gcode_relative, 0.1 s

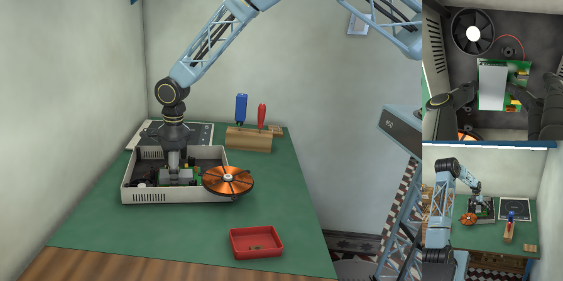R 803 -78 46, 0 -1 -100, 11 -99 1, 51, tips 0 -39 176, 30 108 169, 0 35 178, -30 108 169. Base. Camera 685 741 557, 0 -90 -43, -100 -2 4

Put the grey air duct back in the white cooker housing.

G91 G1 X0.0 Y0.0 Z0.0 A0.0 B0.0 C0.0 S55.7
M100 (thumb) 0.0 -1.3 0.1
M100 (middle) 0.0 1.1 0.0
